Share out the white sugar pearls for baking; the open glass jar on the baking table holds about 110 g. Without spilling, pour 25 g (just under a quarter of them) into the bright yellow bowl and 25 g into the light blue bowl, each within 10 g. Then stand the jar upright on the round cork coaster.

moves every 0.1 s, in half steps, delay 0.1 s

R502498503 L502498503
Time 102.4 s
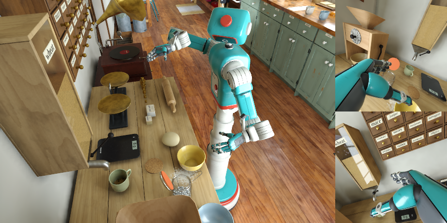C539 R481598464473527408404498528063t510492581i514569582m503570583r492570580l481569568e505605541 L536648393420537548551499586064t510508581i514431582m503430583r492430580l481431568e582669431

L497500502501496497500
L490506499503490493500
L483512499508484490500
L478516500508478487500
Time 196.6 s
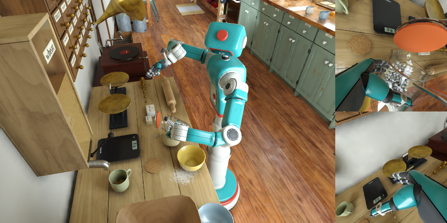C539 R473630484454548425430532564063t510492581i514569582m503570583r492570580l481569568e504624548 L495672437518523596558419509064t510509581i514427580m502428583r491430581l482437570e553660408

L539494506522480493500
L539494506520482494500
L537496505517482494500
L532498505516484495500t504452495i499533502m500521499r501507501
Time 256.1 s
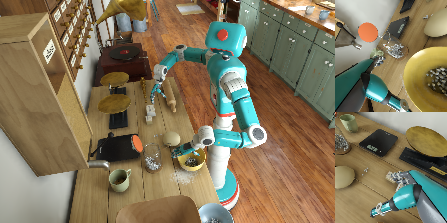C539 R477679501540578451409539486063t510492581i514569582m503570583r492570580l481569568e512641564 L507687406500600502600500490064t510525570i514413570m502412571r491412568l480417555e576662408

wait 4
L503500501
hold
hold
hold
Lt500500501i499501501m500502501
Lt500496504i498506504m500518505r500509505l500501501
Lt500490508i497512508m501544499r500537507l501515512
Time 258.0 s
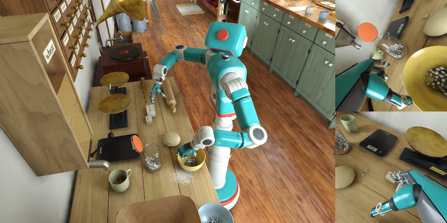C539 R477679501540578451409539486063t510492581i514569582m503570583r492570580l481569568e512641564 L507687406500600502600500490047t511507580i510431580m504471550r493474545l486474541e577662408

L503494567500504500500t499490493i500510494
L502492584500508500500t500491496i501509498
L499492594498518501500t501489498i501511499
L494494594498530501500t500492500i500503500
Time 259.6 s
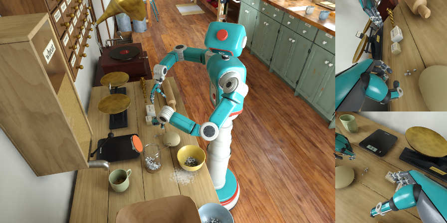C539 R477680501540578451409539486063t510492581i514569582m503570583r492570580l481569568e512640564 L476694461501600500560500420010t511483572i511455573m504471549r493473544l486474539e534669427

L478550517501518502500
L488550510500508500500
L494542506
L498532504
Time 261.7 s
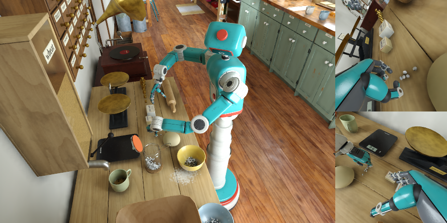C539 R477680501540577451409539486063t510492581i514569582m503570583r492570580l481569568e512640564 L469711465500600500548500413010t511483572i511455573m504471549r493473544l486474539e527669438

L504510500
L504510500
L504510500
L504508500
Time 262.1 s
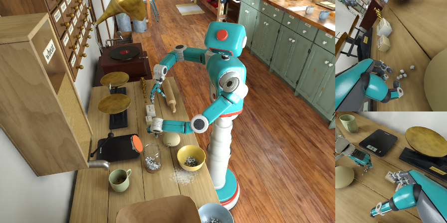C539 R477680501540577451409539486063t510492581i514569582m503570583r492570580l481569568e512640564 L469713465500600500548500413010t511483572i511455573m504471549r493473544l486474539e527670439

L504506500
L504504500
L504504500
L504502500
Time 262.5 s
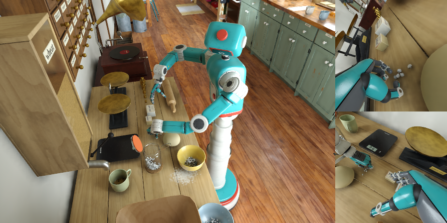C539 R477680501540577451409539486063t510492581i514569582m503570583r492570580l481569568e512640564 L469715465500600500548500412010t511483572i511455573m504471549r493473544l486474539e527670440

L504502500
L504502500
L504502500
L504502500
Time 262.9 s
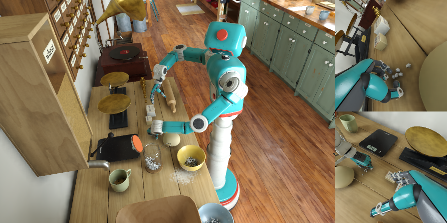C539 R477680501540577451409539486063t510492581i514569582m503570583r492570580l481569568e512640564 L469716465500600500548500413010t511483572i511455573m504471549r493473544l486474539e527670440

L506502501
L506502501
L504502500
L504502500
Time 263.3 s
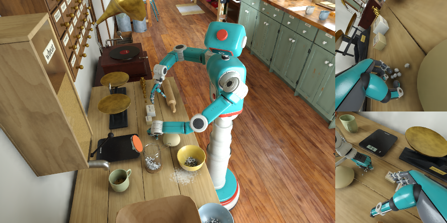C539 R477680501540577451409539486063t510492581i514569582m503570583r492570580l481569568e512640564 L469717465500600500548500412010t511483572i511455573m504471549r493473544l486474539e527670441

L504504500
L504498500
hold
hold
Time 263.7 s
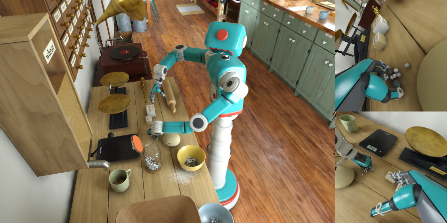C539 R477680501540577451409539486063t510492581i514569582m503570583r492570580l481569568e512641564 L469717466500600500548500413010t511483572i511455572m504471549r493473544l486474539e527670441

hold
Li499499501
Li499498501
L503498498
L501498497
L499496498
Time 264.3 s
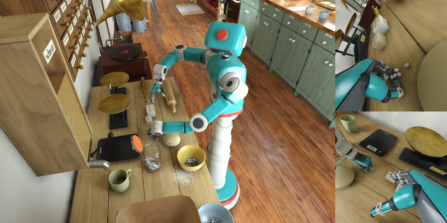C539 R477679501540577451409539486063t510492581i514569582m503570583r492570580l481569568e512640564 L469717465500600500548500412010t511483572i511455573m504471549r493473544l486474539e527670441

L500496500
hold
L504498500
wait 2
Lt500495500i500505500
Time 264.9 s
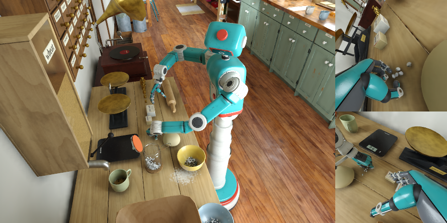C539 R477679501540577451409539486063t510492581i514569582m503570583r492570580l481569568e512640564 L468717465500600500548500413011t511483572i511454573m504471549r493473544l486474539e526669442

Li501505500
Li501505500
Li501505500
Li500505500
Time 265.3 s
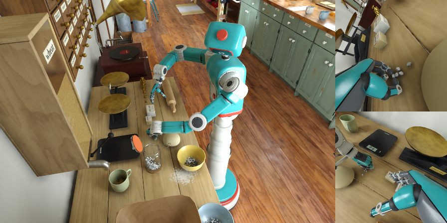C539 R477680501540577451409539486063t510492581i514569582m503570583r492570580l481569568e512640564 L468717465500600500548500413004t511479572i512459573m504471549r493473544l486474539e526669442

Lt500504500i500505500
Li501505500
Li501505499
Li501505499
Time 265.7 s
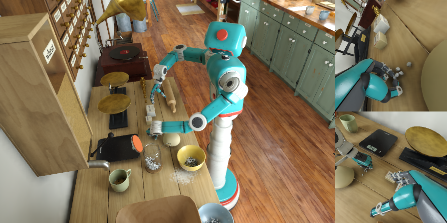C539 R477680501540577451409539486063t510492581i514569582m503570583r492570580l481569568e512640564 L468717465500600500548500412004t511481572i513465573m504471549r493473544l486474539e526669442

L504498500i500504499
Lt500497500i500501500
Lt501492498i501503498m500500499r500500499l500500499
Lt501490498i501504497m500500498r500500498l500500498
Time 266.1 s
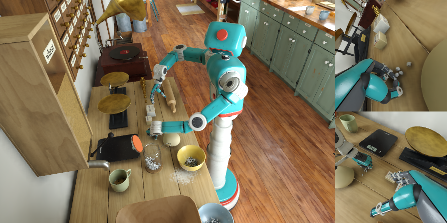C539 R477680501540577451409539486063t510492581i514569582m503570583r492570580l481569568e512640564 L468717465500600500548500413002t511481572i513468573m504471549r493473544l486474539e526669442

hold
Li500504497m500500498r500500498l500500498
Lt501495498i501504497m500500498r500500498
Lm500500498l500500498
Lm500500498r500500498
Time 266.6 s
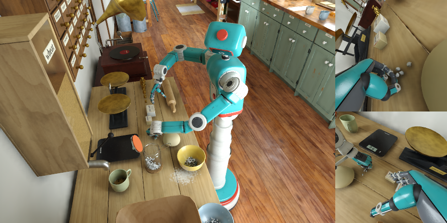C539 R477680501540577451409539486063t510492581i514569582m503570583r492570580l481569568e512640564 L468717465500600500548500413000t511476571i513470572m504471546r494474541l486474537e526669442

Li501505497m500500498
Lm500500498l500499499
Lr500499499
Lt500495498m500499499
hold
Lr500499499
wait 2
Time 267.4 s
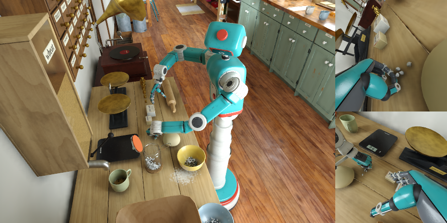C539 R477680501540577451409539486063t510492581i514569582m503570583r492570580l481569568e512640564 L468717465500600500548500413000t511476571i513470572m504470543r494472538l486473535e526669442

hold
hold
hold
hold
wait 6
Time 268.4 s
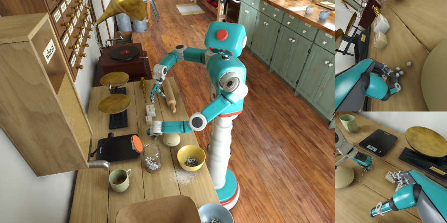C539 R477680501540577451409539486063t510492581i514569582m503570583r492570580l481569568e512640564 L468717465500600500548500413000t511476571i513470572m504470543r494472538l486473535e526669442

hold
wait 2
L504492500
L506484501
L506478501
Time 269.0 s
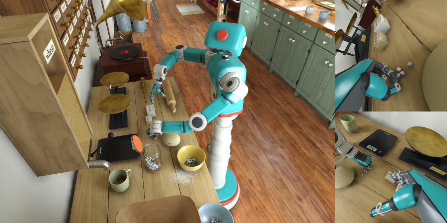C539 R477680501540577451409539486063t510492581i514569582m503570583r492570580l481569568e512640564 L468716465500600500548500413000t511476571i513470572m504470543r494472538l486473535e526669442

L506472498
L505470497t501494498
L504474500
L504482500
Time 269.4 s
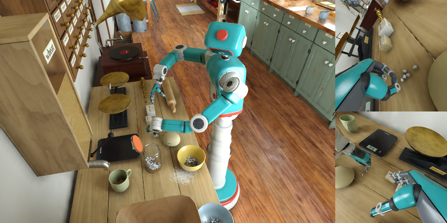C539 R477680501540577451409539486063t510492581i514569582m503570583r492570580l481569568e512640564 L468711465500600500548500413000t511476572i513470572m504470543r494472538l486473535e527669439

L504488500t500497499i500501499
Lm500501501r500500501
Ll500500501
Lt501497499r500501502
Lm500500501
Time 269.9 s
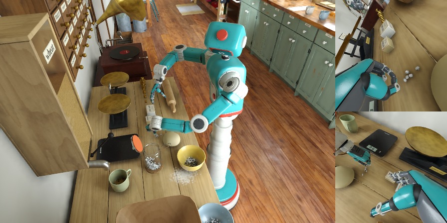C539 R477680501540577451409539486063t510492581i514569582m503570583r492570580l481569568e512640564 L468709465500600500548500413000t511475572i513469572m504471544r494472539l486473535e527669438

hold
Lt501499499i501500499m500500501
L506502498t500502500i499495500m500500501r500500502l501501502
L509506496501498502500t500507500i498489500m500500503r500500503l501501503
L508510495t500507501i498489501m500500504r500500503l500501503
L507512496r500501502l500500501
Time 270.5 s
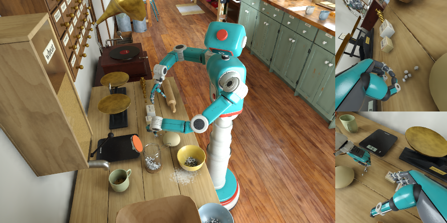C539 R477680501540577451409539486063t510492581i514569582m503570583r492570580l481569568e512640564 L469710465500600500549500413000t511477572i512464572m504471546r494473541l486474537e527669438

L506514498r500500501l500500501
L504514500t500501500
L504514500i500499500
L504512500
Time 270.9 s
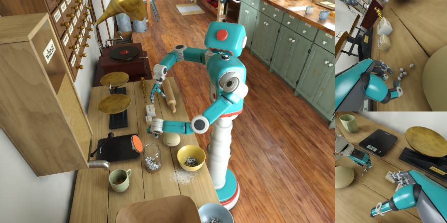C539 R477680501540577451409539486063t510492581i514569582m503570583r492570580l481569568e512640564 L469713464500600500549500413009t511482572i511456573m504471549r494473543l486474539e528670439

L504510500
L504508500
L504506500
L504504500
